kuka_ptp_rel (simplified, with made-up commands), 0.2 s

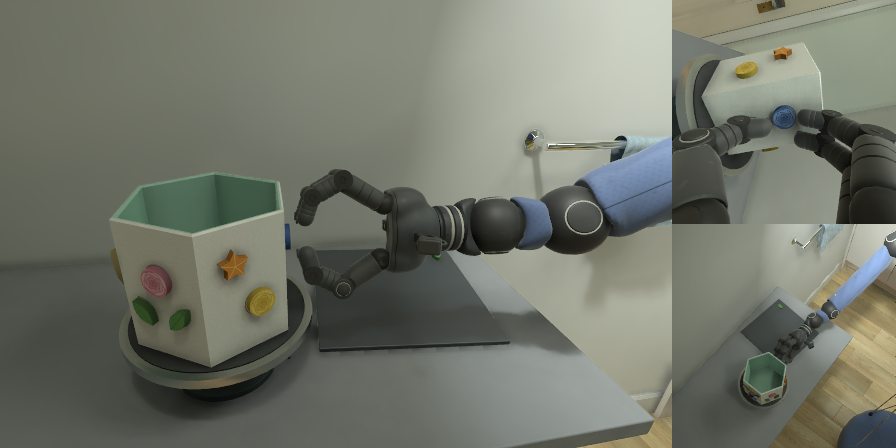R joints 56 56 -98 106 21 21 75, 733 -68 193, 39 92 0, 24 -10 97, 27, tips 0 -26 159, 15 24 160, -15 24 161. Torso joints 822. Camera 346 129 408, 76 -50 -42, -54 -84 2

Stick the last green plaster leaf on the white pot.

PTP_REL {A1 1.67, A2 2.67, A3 -0.62, A4 -0.62, A5 -3.47, A6 1.08, A7 0.68}
GRIP(27.6)
